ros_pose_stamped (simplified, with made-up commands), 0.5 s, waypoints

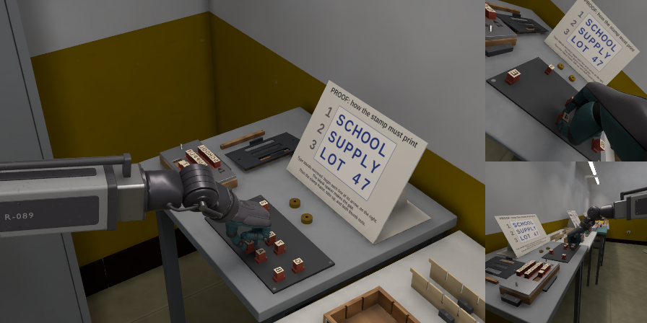R 657 -35 29, 0 0 -100, 99 15 0, 0, tips 15 37 121, 16 63 122, 7 34 83, -9 31 75, -17 31 66. Base. Camera 237 -1026 963, 32 76 -56, 91 -41 -4
pose: {position: {x: 0.6575, y: -0.0351, z: 0.0292}, orientation: {x: -0.651, y: -0.759, z: -0.002, w: 0.000}}
gripper: {position: 0.0000}
thumb: {thumb_x: 0.0153, thumb_y: 0.0371, thumb_z: 0.1206}
index: {index_x: 0.0156, index_y: 0.0633, index_z: 0.1220}
middle: {middle_x: 0.0066, middle_y: 0.0340, middle_z: 0.0828}
ring: {ring_x: -0.0086, ring_y: 0.0306, ring_z: 0.0749}
little: {little_x: -0.0168, little_y: 0.0310, little_z: 0.0657}
base: {forward: 0.0000, left: 0.0000, turn_left: 0.000}

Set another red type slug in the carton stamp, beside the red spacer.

pose: {position: {x: 0.6595, y: -0.0305, z: 0.0592}, orientation: {x: -0.648, y: -0.762, z: -0.002, w: 0.001}}
gripper: {position: 0.0005}
thumb: {thumb_x: 0.0164, thumb_y: 0.0477, thumb_z: 0.1166}
index: {index_x: 0.0179, index_y: 0.0506, index_z: 0.1193}
middle: {middle_x: 0.0067, middle_y: 0.0316, middle_z: 0.0750}
ring: {ring_x: -0.0084, ring_y: 0.0286, ring_z: 0.0676}
little: {little_x: -0.0154, little_y: 0.0302, little_z: 0.0589}
base: {forward: -0.0004, left: -0.0001, turn_left: 0.000}
